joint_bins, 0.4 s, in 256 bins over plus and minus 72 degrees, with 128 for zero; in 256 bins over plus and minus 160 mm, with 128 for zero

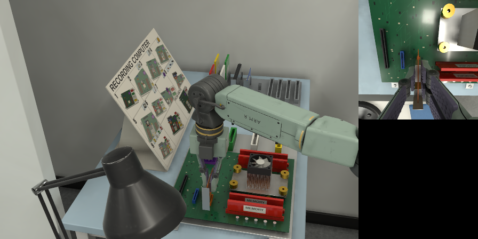R joints -76 97 87 103 83 91 62, 686 204 90, 1 1 -100, -100 -1 -1, 9. Torso joints 618. Base. Camera 509 1024 809, 24 -81 -54, -97 -25 -5

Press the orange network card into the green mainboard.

128 126 131 128 131 126 128 0 128 128 128 128
